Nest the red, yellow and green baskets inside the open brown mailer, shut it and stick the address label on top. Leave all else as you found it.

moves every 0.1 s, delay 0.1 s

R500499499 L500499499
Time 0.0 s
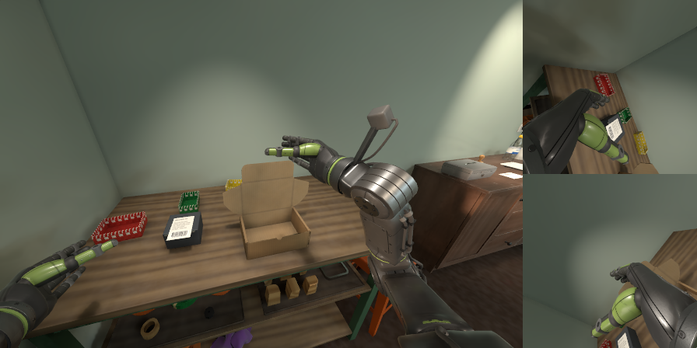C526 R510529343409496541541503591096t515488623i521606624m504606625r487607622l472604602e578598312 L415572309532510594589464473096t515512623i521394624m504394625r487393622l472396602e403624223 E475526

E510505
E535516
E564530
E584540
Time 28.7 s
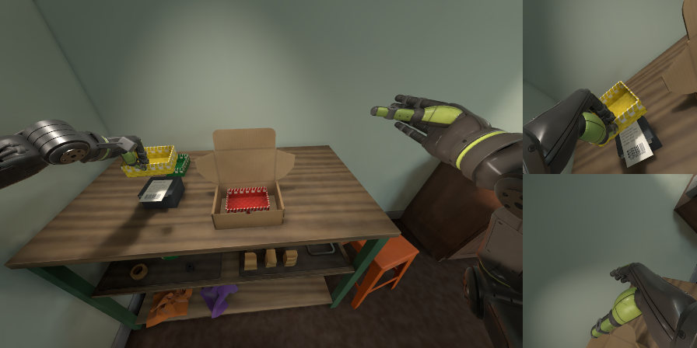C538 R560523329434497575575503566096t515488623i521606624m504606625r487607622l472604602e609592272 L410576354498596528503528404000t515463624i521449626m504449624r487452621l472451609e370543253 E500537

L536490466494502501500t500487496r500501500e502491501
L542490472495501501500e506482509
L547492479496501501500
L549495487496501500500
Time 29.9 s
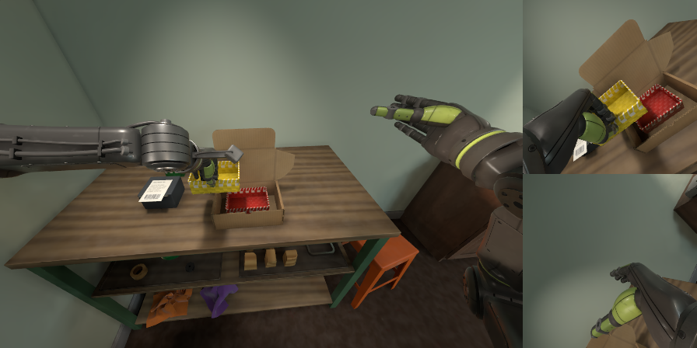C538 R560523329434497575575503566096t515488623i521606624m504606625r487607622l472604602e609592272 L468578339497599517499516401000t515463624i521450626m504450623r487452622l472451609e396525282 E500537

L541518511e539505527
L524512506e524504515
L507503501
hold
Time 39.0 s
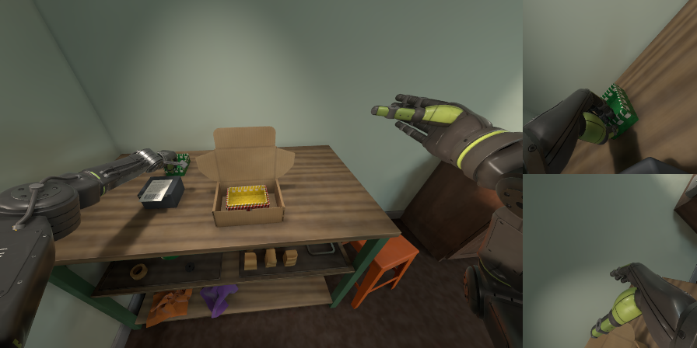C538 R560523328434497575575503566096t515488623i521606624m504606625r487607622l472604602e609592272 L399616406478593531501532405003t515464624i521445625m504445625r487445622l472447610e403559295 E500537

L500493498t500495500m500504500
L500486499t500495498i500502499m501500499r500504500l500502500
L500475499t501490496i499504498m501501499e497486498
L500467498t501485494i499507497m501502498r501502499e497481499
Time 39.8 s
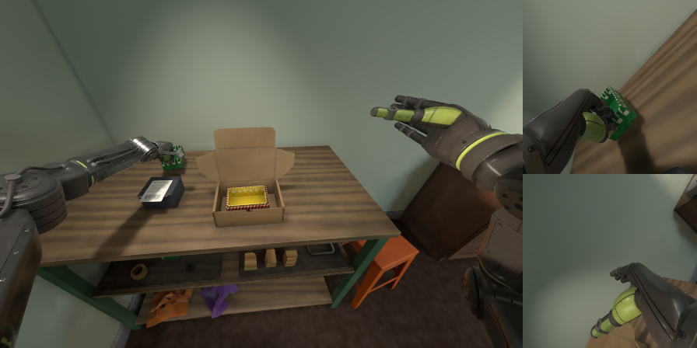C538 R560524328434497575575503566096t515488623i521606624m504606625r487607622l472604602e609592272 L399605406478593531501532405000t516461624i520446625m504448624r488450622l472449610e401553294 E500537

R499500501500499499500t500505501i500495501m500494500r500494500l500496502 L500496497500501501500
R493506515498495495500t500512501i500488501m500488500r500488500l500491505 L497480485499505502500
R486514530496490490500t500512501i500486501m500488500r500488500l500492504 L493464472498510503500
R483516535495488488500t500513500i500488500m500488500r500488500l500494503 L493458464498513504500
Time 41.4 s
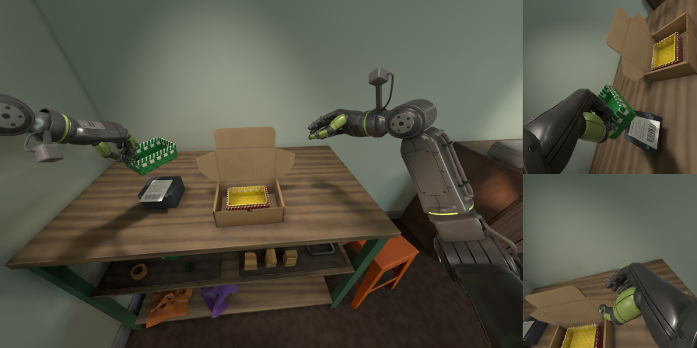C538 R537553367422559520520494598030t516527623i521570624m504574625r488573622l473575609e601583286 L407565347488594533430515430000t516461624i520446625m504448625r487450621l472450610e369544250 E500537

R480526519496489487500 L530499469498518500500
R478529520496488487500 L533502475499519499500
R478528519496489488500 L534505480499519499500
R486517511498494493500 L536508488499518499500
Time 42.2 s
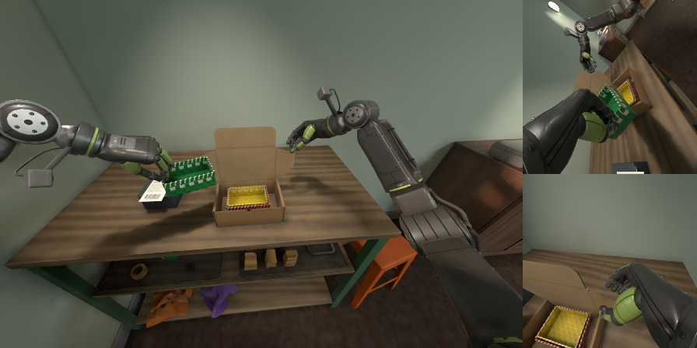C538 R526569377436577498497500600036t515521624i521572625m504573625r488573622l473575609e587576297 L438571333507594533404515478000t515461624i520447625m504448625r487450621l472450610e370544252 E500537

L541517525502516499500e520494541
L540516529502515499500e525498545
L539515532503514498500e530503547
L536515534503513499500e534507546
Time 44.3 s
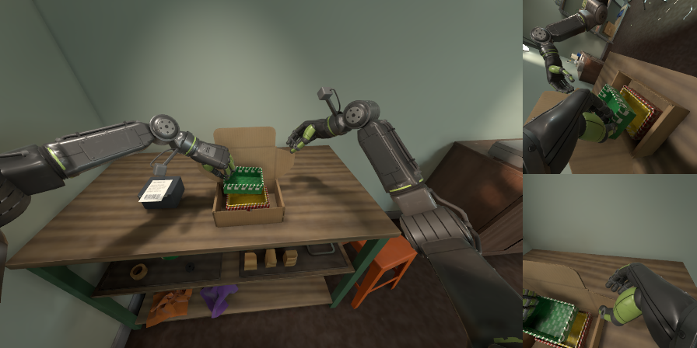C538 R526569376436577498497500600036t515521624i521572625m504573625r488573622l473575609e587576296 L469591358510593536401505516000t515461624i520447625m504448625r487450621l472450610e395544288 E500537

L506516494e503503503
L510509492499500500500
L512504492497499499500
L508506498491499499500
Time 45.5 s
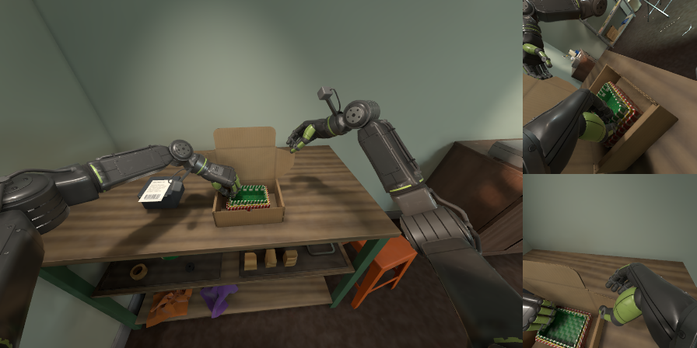C538 R526569376436577498497500600036t515521624i521572625m504573625r488573622l473575609e587576296 L472610358515597519402513512000t515461624i520446625m504448625r487450621l472450610e401554293 E500537

R505491507503502499500 Lt500491497i500506498
R510485512505503498500 L501499499t500497499i500502499m500501500r500501500
R512495503502502499500 L502498499t500501500i500499500m500499500r500499500l500499500
R511509492497501501500 L503497498t500503500i500497500m500497500r500497500l500496500
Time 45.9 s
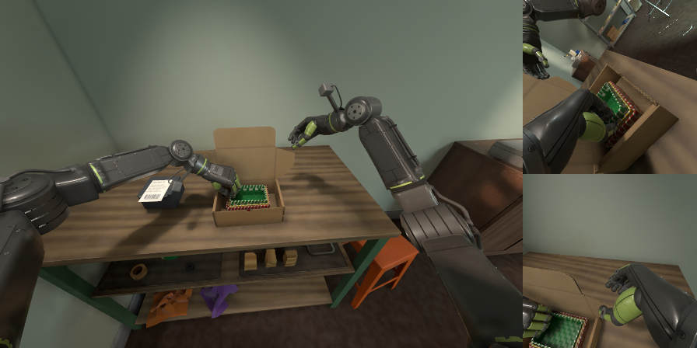C538 R529566380437578503500496600036t515521624i521572625m504573625r488573622l473575609e587574296 L472610358515597519401513512000t515461624i520446625m504447626r487450622l472450610e401554293 E500537

R508510492 L503491498t500505500i500495500m500494500r500496500l500495500
R503503496499500501500 L503483499t500518500i500482500m500482500r500483500l500477500
R500499498 L502470499i500484500m500485500r500478501l500480500
L501460497499499499500t500511500m500488500r500483500e500481498
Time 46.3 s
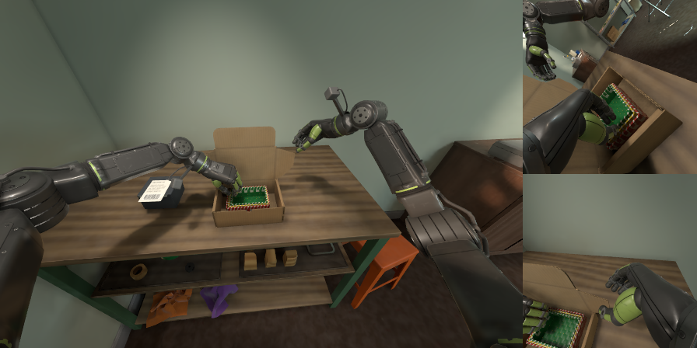C538 R531569377436577501500500600036t515521624i521572625m504573625r488573622l473575609e589577295 L473607358515597519401512512012t515468624i520439625m504441625r487444622l472442610e401552293 E500537

L496457493496494497500m500494500l501493499e493478492
L492460488493488495500m500497500
L490463487492486494500
L489465488491486494500
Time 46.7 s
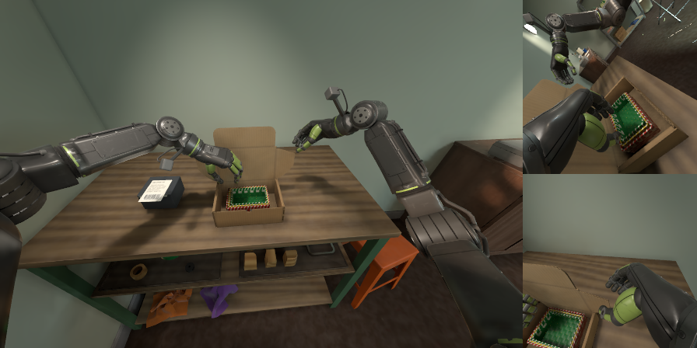C538 R531569377436577500500500600036t515521624i521572625m504573625r488573622l473575609e589577295 L471588354517597514402518499036t515479624i520428625m504427625r487427622l472425609e395542288 E500537

L488467490491485494500
L488470491491485495500e488486485
L488472493492485495500e489486485
L487473494492485494500e490489486
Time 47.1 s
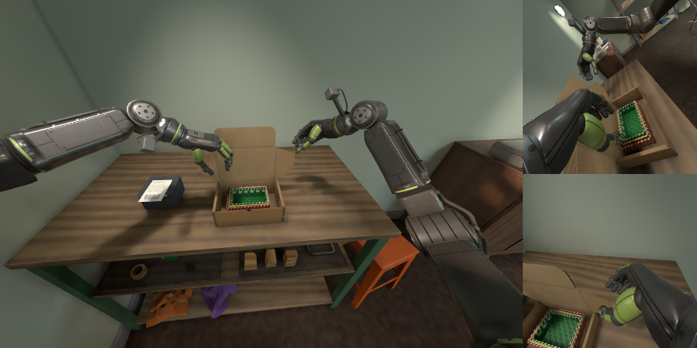C538 R531569377436577500500500600036t515521624i521572625m504573625r488573622l473575609e589577295 L467576350522597507406523477036t515479624i520427625m504427625r487427622l472425609e391538283 E500537

L486476495492485494500
L486479497492485495500
L486481499492485495500
L487482500492485495500
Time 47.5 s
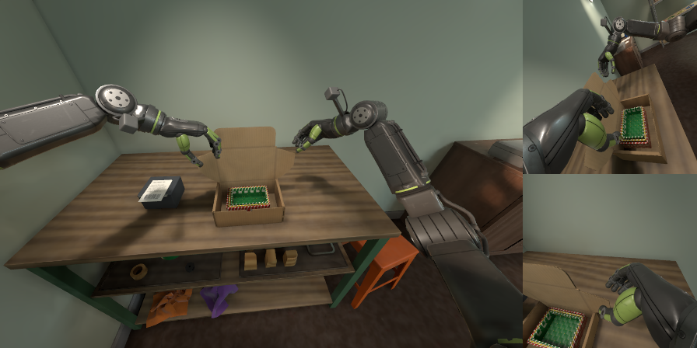C538 R531569377436577500500500600036t515521624i521572625m504573625r488573622l473575609e589577295 L461565349530596501416527452036t515479624i520427625m504427625r487427622l472425609e386534276 E500537

L487484501492485495500
L486487502492485494500
L486490503493485494500
L487492505493485495500e497493492
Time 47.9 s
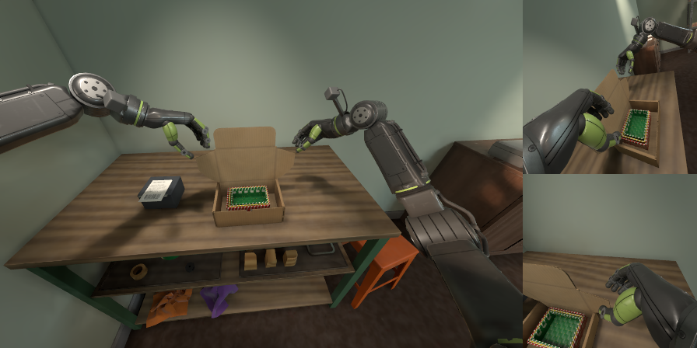C538 R531569377436577500500500600036t515521624i521572625m504573625r488573622l473575609e589577295 L455559350538593497432526431036t515479624i520427625m504427625r487427622l472425609e383532271 E500537

L488494506493485495500
L489496507493485495500
L489499509493485495500
L489501510493484495500
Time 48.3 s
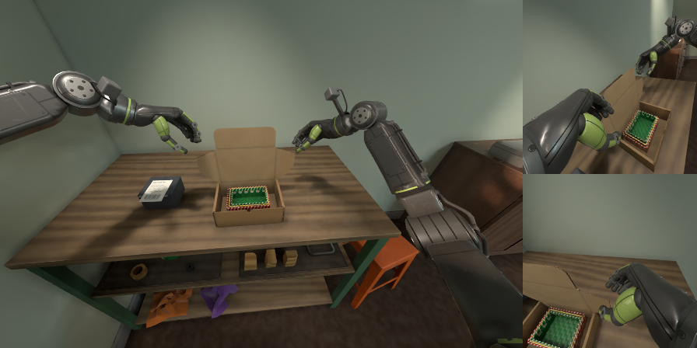C538 R531569378436577500500500600036t515521624i521572625m504573625r488573622l473575609e589577295 L450557353546589497452522415036t515479624i520427625m504427625r487427622l472425609e381530268 E500537

L490503511494484494500
L492505512494485494500
L493508513493485495500
L494510515493484495500
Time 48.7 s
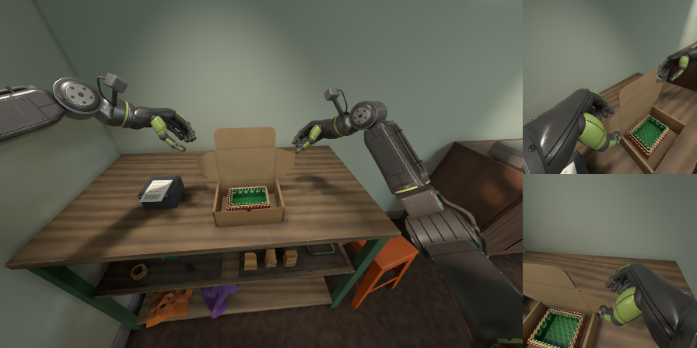C538 R531569378436577500500500600036t515521624i521572625m504573625r488573622l473575609e589577295 L446558358554584500475515404036t515479624i520427625m504427625r487427622l472425609e381529267 E500537

L496513516494484494500
L497515516494485494500
L498518517494485494500e507503512
L500518518494485495500e507505512
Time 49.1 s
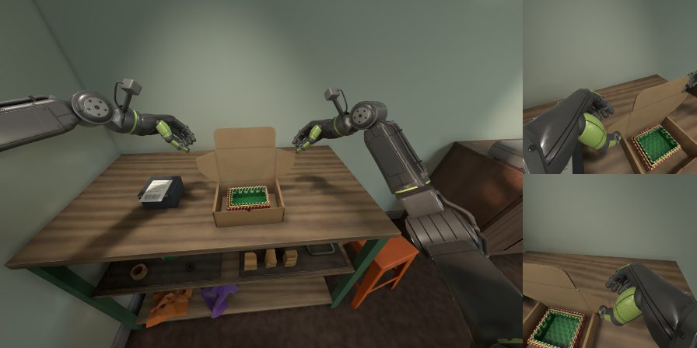C538 R531569378436577501500500600036t515521624i521572625m504573625r488573622l473575609e589577295 L444564366561579505500506400036t515479624i520427625m504427625r487427622l472425609e383528269 E500537

L500511511497491497500e505504509
L501502502499497499500e502501503
Le501499501
L501498498
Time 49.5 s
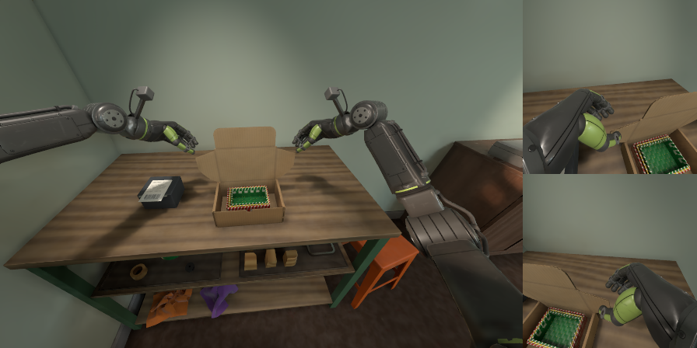C538 R531569377436577500500500600036t515521624i521572625m504573625r488573622l473575609e589577295 L443569371564577509514500401036t515479624i520427625m504427625r487427622l472425609e385529272 E500537

hold
hold
R501499499
hold
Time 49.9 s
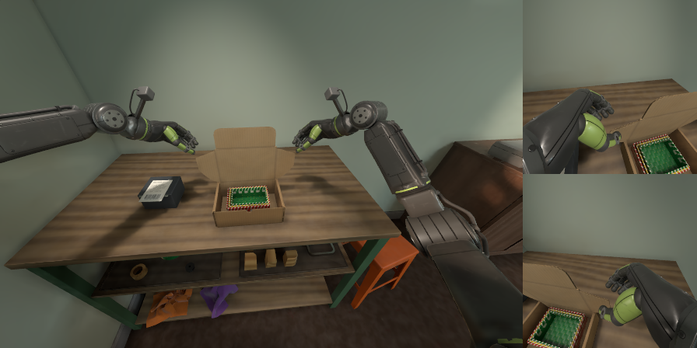C538 R531569377436577500500500600036t515521624i521572625m504573625r488573622l473575609e589577295 L444569371563577509514500401036t515479624i520427625m504427625r487427622l472425609e385529272 E500537

L502498498
hold
hold
R501499499 L500499499
Le499506502
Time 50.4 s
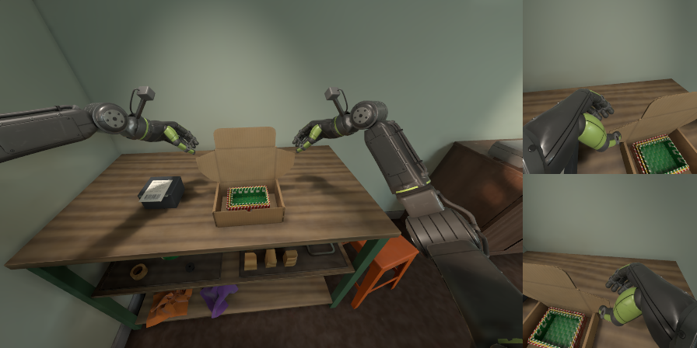C538 R531569377436577500500500600036t515521624i521572625m504573625r488573622l473575609e589577295 L444569371563577509514500401036t515479624i520427625m504427625r487427622l472425609e385529272 E500537

Le496514502
Le495518503
Le496519504
Le496521503
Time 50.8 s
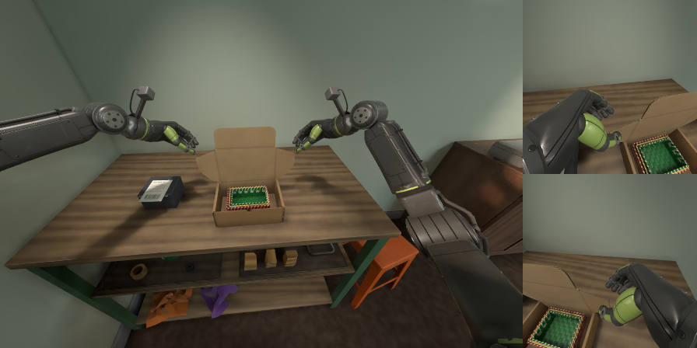C538 R531569377436577501500500600036t515521624i521572625m504573625r488573622l473575609e589577295 L444569371563577509514500401036t515479624i520427625m504427625r487427622l472425609e384534273 E500537

Le497520503
Le498520504
L501499498e499521505
Le500521505
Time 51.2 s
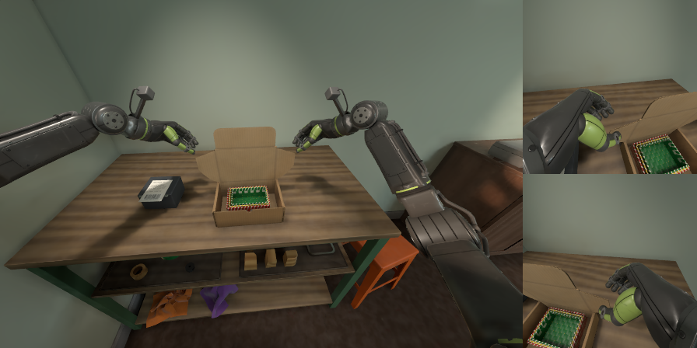C538 R531569377436577501500500600036t515521624i521572625m504573625r488573622l473575609e589577295 L444569371563577509514500401036t515479624i520427625m504427625r487427622l472425609e382542274 E500537

Le501520505
L501499499e503520507
Le503521506
Le504520507
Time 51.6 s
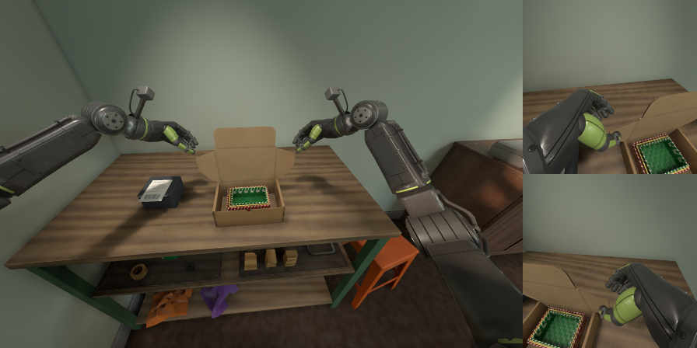C538 R531569377436577501500500600036t515521624i521572625m504573625r488573622l473575609e589576295 L444569371563577509514500401036t515479624i520427625m504427625r487427622l472425609e382551276 E500537

Re499501500 L501499499e505521506
Le506522506
Le507521506
Le509523507
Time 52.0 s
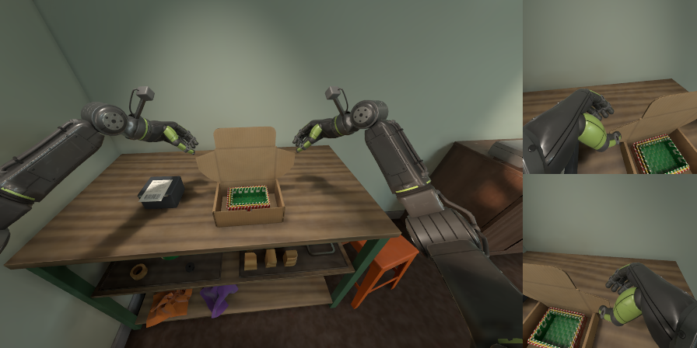C538 R531569377436577500500500600036t515521624i521572625m504573625r488573622l473575609e589577295 L444569371563577510514501401036t515479624i520427625m504427625r487427622l472425609e385562279 E500537

Le511521509
Le513522509
L501499499e514522509
L501500498499500500500e511515507
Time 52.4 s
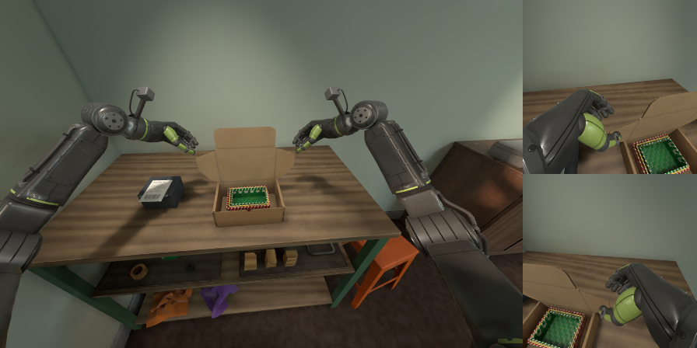C538 R531569377436577500500500600036t515521624i521572625m504573625r488573622l473575609e589577295 L444569371563577510514501401036t515479624i520427625m504427625r487427622l472425609e388570281 E500537

hold
hold
hold
R490506499500498500500t500504500i500496500m500495500r500495500l500495500 L507511500t500495500i501504500m500505500r500505500l500505500
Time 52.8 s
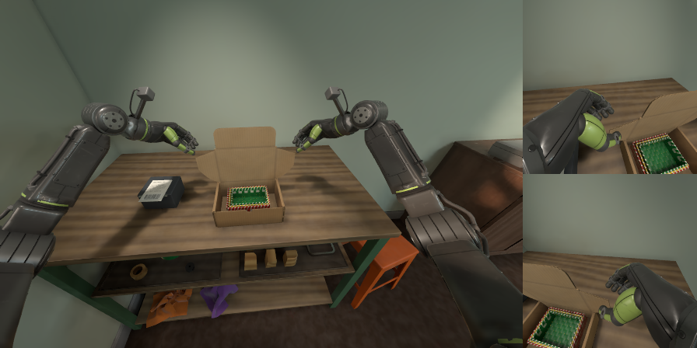C538 R531569377436577500500500600036t515521624i521572625m504573625r488573622l473575609e589577295 L444569371563577509514500401036t515479624i520427625m504427625r487427622l472425609e390573283 E500537

R479514499499496500500 L514524500501500499500
R477518499t500504500m500495500r500495500 L518526501t500495500i500504500m500505500r500505500l500505500
R482517498500499500500t500503500i500496500m500495500r500495500l500495500 L516520501t500496500i500504500m500505500r500506500l500505500
R491510498t500503500m500495500r500495500l500495500 L511510500t500496500i500504500m500505500r500505500l500505500
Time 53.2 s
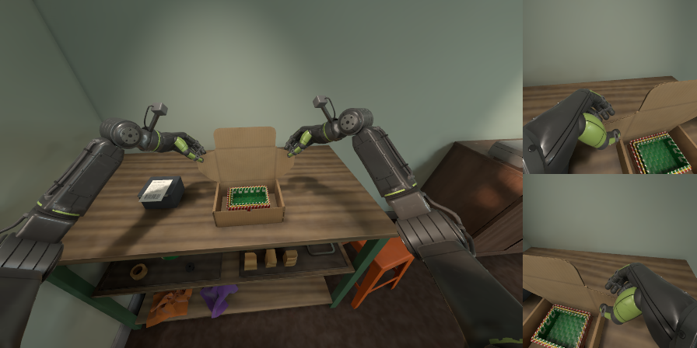C538 R523575377436577497497501600028t515525624i521569625m504568625r488568622l473570609e586579296 L450578372564576509514500401027t515474624i521432625m504433625r487432622l472430609e392578282 E500537

R498502498t500503500i500496500m500495500r500495500l500495500 Lt500496500i500504500m500505500r500506500l500505500
Rt500504500i500496500m500495500r500495500l500495500 Lt500496500i500504500m500505500r500506500l500505500
Ri500496500m500495500r500495500l500495500 Lt500496500i500504500m500505500r500506500l500505500
Rt500504500i500496500m500495500r500495500l500495500 L500499499t500496500i500504500m500505500r500506500l500505500
